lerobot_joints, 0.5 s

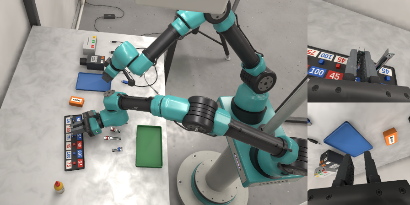R joints -5 38 98 -57 36 81, 743 -266 131, 38 -16 -91, 56 83 9, 23. L joints -22 72 57 58 -43 117, 894 -38 68, 96 16 -24, 17 -99 0, 11. Camera 786 554 1092, -20 -56 -81, -98 15 13
{"right_j1.pos": -5.5, "right_j2.pos": 38.3, "right_j3.pos": 97.6, "right_j4.pos": -56.8, "right_j5.pos": 36.1, "right_j6.pos": 81.4, "right_grip.pos": 25, "left_j1.pos": -22.4, "left_j2.pos": 71.8, "left_j3.pos": 56.6, "left_j4.pos": 58.4, "left_j5.pos": -43.2, "left_j6.pos": 117.3, "left_grip.pos": 12}

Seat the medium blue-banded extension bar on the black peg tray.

{"right_j1.pos": -5.5, "right_j2.pos": 38.3, "right_j3.pos": 97.6, "right_j4.pos": -56.8, "right_j5.pos": 36.1, "right_j6.pos": 81.4, "right_grip.pos": 25, "left_j1.pos": -22.3, "left_j2.pos": 72.2, "left_j3.pos": 56.6, "left_j4.pos": 57.9, "left_j5.pos": -43.4, "left_j6.pos": 117.8, "left_grip.pos": 0}
